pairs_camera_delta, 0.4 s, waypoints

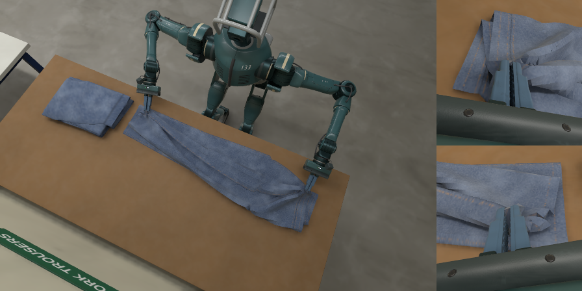R -372 -193 1246, -15 97 19, -99 -16 4, 6. L 419 197 1110, -37 92 15, -91 -39 13, 3. Base. Camera 1181, 0 -32 -95

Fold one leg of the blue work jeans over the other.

R: position x=+0 y=+0 z=+1 rotation rx=+0.2 ry=+0.1 rz=+0.0 grip=+1 | L: position x=+2 y=+3 z=+6 rotation rx=+2.6 ry=+1.0 rz=-0.3 grip=-2 | base forward=+0 left=+0 turn_left=+0.0
